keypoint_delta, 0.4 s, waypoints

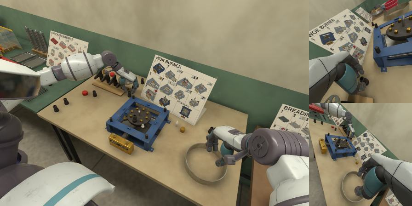R 255 528 318, 0 100 0, -13 0 99, 35, tips 22 30 153, 34 86 155, 9 86 155. L -126 715 895, -1 100 1, -100 -1 -4, 25, tips 22 -35 153, 34 -81 154, 9 -79 155. Base. Camera 768, 4 68 74, 100 -6 0

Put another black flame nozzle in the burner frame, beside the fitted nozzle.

R500500500500500496499500504t500500500i500501500m500500500 L500512500514500500488500499t500494500i500508500m500510500 B500500500
